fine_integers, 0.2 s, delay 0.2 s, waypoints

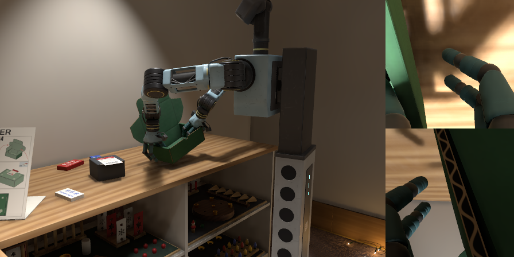R 468 -151 879, 55 -22 -80, 28 96 -7, 50, tips 18 -33 131, 19 33 131, -19 34 132, -19 -34 132. L 511 116 805, 1 -1 -100, 22 98 0, 42, tips 18 -1 129, 19 -59 131, -19 -58 131, -19 1 128. Base. Camera -421 1332 1230, 50 -85 -18, -86 -51 0
46820,-15110,87939,3268,24958,-2103,4998,1842,-3282,13114,1857,3336,13144,-1857,3363,13159,-1857,-3364,13154,51109,11580,80548,3469,31163,-86,4168,1840,-114,12889,1857,-5902,13062,-1857,-5847,13150,-1857,77,12762,0,0,0

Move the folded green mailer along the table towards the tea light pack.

46739,-15078,87931,3165,25046,-1822,4979,1843,-3303,13116,1857,3223,13036,-1857,3330,13156,-1857,-3380,13199,51211,11852,80314,3389,31146,138,2702,1840,-158,12821,1857,-4802,13290,-1857,-5040,13352,-1857,43,12745,-11,26,-9
